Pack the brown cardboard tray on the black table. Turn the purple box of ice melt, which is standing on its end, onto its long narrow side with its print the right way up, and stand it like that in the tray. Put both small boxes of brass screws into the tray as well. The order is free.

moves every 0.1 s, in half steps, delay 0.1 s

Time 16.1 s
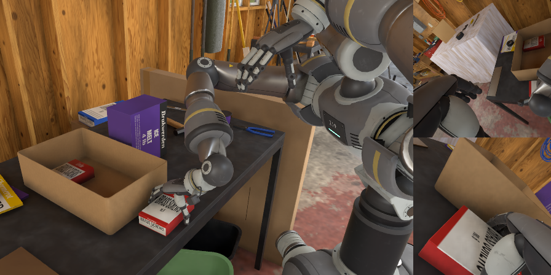C526 R481638417485599503415486551081t513483600i518596600m504596602r490596598l476593582e499561473 L527541389500600500598500522081t513510603i518411604m503411605r489410602l476412586e565523319

Rm500493503
Rt500506503i500499500m500494502r500494503l500497502
Rt500506502m500494500r500494502
Rt500502501i500499500m500499500r500494501
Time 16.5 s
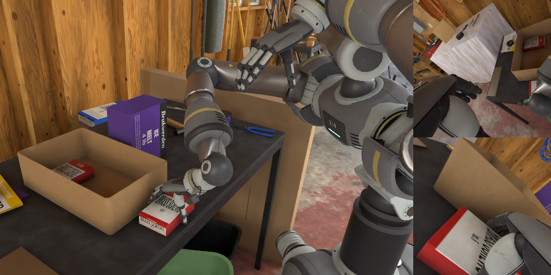C526 R480638417485599503415486551081t513488603i518594601m504590605r490592601l476588586e499561473 L527542389500600500598500522081t513510603i518411604m503410605r489410602l476412586e565523319

Rt500509502i500493503m500497501r500499500l500497502
Rt500509502i500492503r500498501
Rt500510503m500496501r500497501
Rt500512503i499490504m500492500r500498501l500496502
Rt500513503i499490504m500491500r500498501l500495503
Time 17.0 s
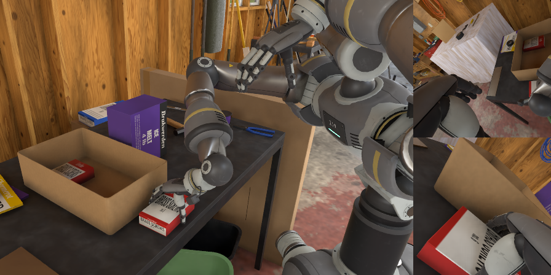C526 R480638417485599503415485551081t513491604i518592602m504589605r490590602l476587586e499561473 L527542389500600500598500522081t513510603i518411604m503410605r489410602l476412586e565523319

Rt500516503i499489504r500497501
Rt500517503i500487504
Rt500513503i500490504m500494501r500498501l500498501
R504504499t500503501i500497501m500498500r500499500l500499500
R504504497t500498500i500501500m500501500r500501500l500501500
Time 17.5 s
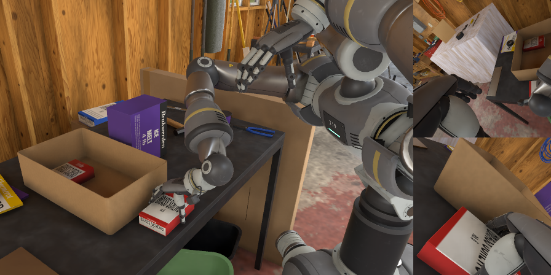C526 R480638417484599503415485551081t513492604i518593602m503588605r490590602l476585587e499561472 L527542389500600500598500522081t513510603i518411604m503410605r489410602l476412586e565523319

R504504497t500499500r500501499
Ri500500499m500501500r500501499l500501499
Rt500500499i500499500r500501499l500501500
Rt500507502i500491503m500498500r500499500
